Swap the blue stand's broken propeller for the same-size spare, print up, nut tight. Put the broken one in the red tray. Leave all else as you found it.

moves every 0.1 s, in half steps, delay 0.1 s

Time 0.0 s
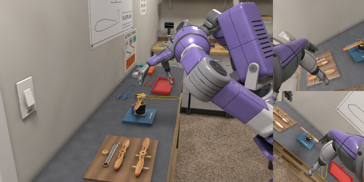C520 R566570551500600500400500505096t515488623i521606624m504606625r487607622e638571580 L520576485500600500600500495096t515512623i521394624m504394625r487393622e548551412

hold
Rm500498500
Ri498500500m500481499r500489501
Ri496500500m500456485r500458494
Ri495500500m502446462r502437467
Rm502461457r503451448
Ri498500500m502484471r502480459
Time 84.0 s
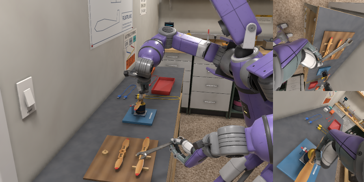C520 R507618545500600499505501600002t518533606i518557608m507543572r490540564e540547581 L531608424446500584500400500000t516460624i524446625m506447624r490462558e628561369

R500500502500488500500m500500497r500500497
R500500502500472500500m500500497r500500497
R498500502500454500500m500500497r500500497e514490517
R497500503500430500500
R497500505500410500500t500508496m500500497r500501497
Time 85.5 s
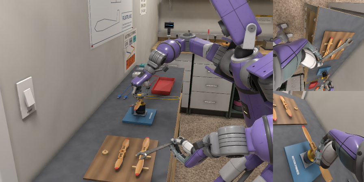C520 R506618545501600500414501450002t519534606i520557608m507544563r490543555e574559614 L531608424446500584500400500000t516460624i524446625m506447624r490462558e628561369

R498502500498418500500
R497502503498416500500e473508487 Le500500498
R498502502498410500500e458516478
R498502500498404500500 Le498496500
R498502500500394498500
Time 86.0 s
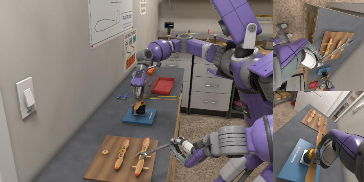C520 R505618545500600500475500403002t519535606i520558609m507544563r490543555e569560612 L531608424446500584500400500000t516460624i524446625m506447624r490462558e628561369

R500502500500388498500
R500502500498384500500i500490494m500501500
R502502500498382500500
R502502500500386500500e428496423
R502502500502384500500
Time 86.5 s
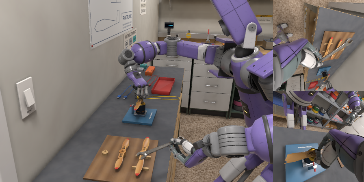C520 R506618544499600499570500429002t518535606i518558609m507545563r490543555e550562598 L531608424446500584500400500000t516460624i524446625m506447624r490462558e628561369

R500500500502384500500e447490428
R502500502502386500500
R502500502502392500500e471478449
R500500502502406500500e481468461
R500500502502428500500
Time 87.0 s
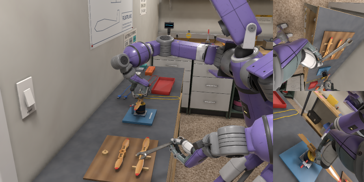C520 R507618544500600499598501522003t518534606i518558608m507545563r490543555e538558582 L531608424446500584500400500000t516460624i524446625m506447624r490462558e628561369

R500500502500450500500e495484487
R500500502500474498500
hold
hold
R498502500500500500500
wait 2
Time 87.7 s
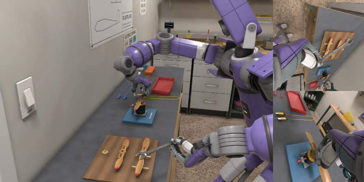C520 R507618544500600499586500551003t518534606i518558608m507545563r490543555e536554578 L531608424446500584500400500000t516460624i524446625m506447624r490462558e628561369

R498502500500508500500t500506498i501492496
R498502500500518500500t500502499i501497498
R496502501500536500500t500499500i500501500
R496502499500554500500t501498500e504506509
R496502499500574500500t501497501i500502500
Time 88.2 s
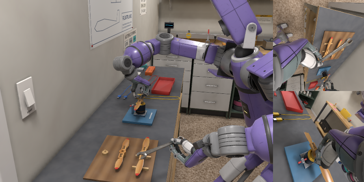C520 R506618544500600499592500540003t517534606i518558608m507545563r490543555e537555579 L531608424446500584500400500000t516460624i524446625m506447624r490462558e628561369

R496500499500590500500t500497500i499502500e517506531
R496500499500602500500t500497500i499503500
R496500501498610498500t500499500e537502557
R498500500498612498500i500501499
R498500502500612500500
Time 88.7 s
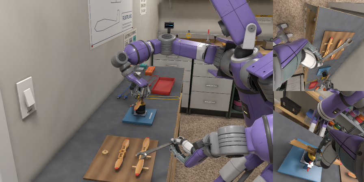C520 R505618544500600500590500457010t518530606i518563609m507545563r490543555e542557588 L531607424446500584500400500000t516460624i524446625m506447624r490462558e628561369

R501500504500614500500m500500501r500500501e570502577
R501500504498614500500i500501500m500499502r500499502
R500500502498612500500
R500502502498614500500m500499504r500499503
R500498502498604502500m500499505r500499504e573500545 Le500500502
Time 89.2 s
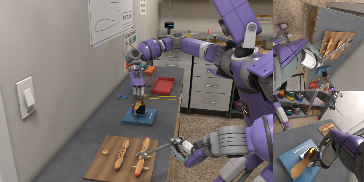C520 R505618545501600501510500400009t518530607i518564608m507545565r490542557e560558606 L531608424446500584500400500000t516460624i524446625m506447624r490462558e628560369

R502498502500590502500m500500506r500499505
R502500502500584500500m500500505r500499505
R502500500498584500500i500499500m499500504r500499504
R502500500498584500500e519516510 Le500500498
R502500500500586500500r500500502
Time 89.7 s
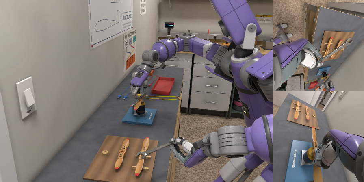C520 R505618546501600500431501428009t518530607i518564608m507544572r490540564e574559614 L531607424446500584500400500000t516460624i524446625m506447624r490462558e628561369

R502500502500588500500m500500501
R500498500500592502500
R500500500500602500500
R500500500500612500500
R502500500502612500500
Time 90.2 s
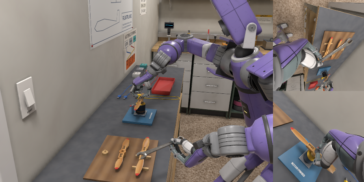C520 R506618546501600499400501503009t518530607i518564608m506543574r490540566e568559611 L531608424446500584500400500000t516460624i524446625m506447624r490462558e628561369

R502500498502616500500e400478417
R502500498503616497500
R502500498503610497500e427480418
R503500497503604495500e444462420 Le498498500
R502498498503592497500e460448427
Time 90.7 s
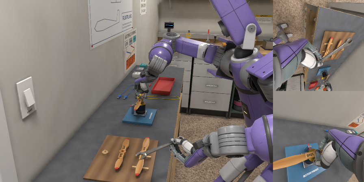C520 R506618545499600498451501587009t518530607i518563608m506543574r490540566e546555592 L531607424446500584500400500000t516460624i524446625m506447624r490462558e628561369

R502498498502568498500e477460450
R502498500500544498500
R502500502502522498500
hold
hold
